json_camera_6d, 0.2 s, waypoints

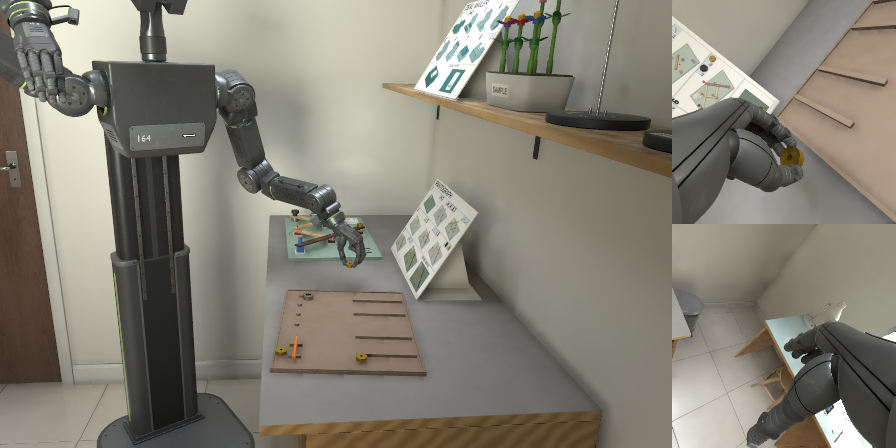R -476 -218 891, -3 95 30, 59 26 -76, 81, tips 13 -10 103, 18 89 104, 3 90 105, -11 90 102, -24 88 86. L 41 111 1528, -3 97 24, -96 -10 28, 17, tips 12 -24 105, 20 -54 106, 5 -54 105, -9 -35 47, -18 -35 43. Base. Camera 657, 3 -95 -30
{"right": {"position": [-0.476, -0.218, 0.891], "rotation": [0.806, -0.156, 0.571, 0.591, 0.262, -0.763], "gripper": 0.081, "thumb": [0.013, -0.010, 0.103], "index": [0.018, 0.089, 0.104], "middle": [0.003, 0.090, 0.105], "ring": [-0.011, 0.090, 0.102], "little": [-0.024, 0.088, 0.086]}, "left": {"position": [0.041, 0.111, 1.528], "rotation": [-0.293, 0.219, -0.931, -0.956, -0.096, 0.278], "gripper": 0.017, "thumb": [0.012, -0.024, 0.105], "index": [0.020, -0.054, 0.106], "middle": [0.005, -0.054, 0.105], "ring": [-0.009, -0.035, 0.047], "little": [-0.018, -0.035, 0.043]}, "base": [0.000, 0.000, 0.000]}

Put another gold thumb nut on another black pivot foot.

{"right": {"position": [-0.476, -0.218, 0.890], "rotation": [0.806, -0.156, 0.571, 0.591, 0.261, -0.763], "gripper": 0.081, "thumb": [0.013, -0.010, 0.103], "index": [0.018, 0.089, 0.104], "middle": [0.003, 0.090, 0.105], "ring": [-0.011, 0.090, 0.102], "little": [-0.024, 0.088, 0.086]}, "left": {"position": [0.045, 0.101, 1.557], "rotation": [-0.191, 0.232, -0.954, -0.981, -0.065, 0.181], "gripper": 0.002, "thumb": [0.014, -0.040, 0.101], "index": [0.018, -0.044, 0.103], "middle": [0.005, -0.049, 0.103], "ring": [-0.008, -0.035, 0.048], "little": [-0.018, -0.034, 0.044]}, "base": [0.000, 0.000, 0.000]}
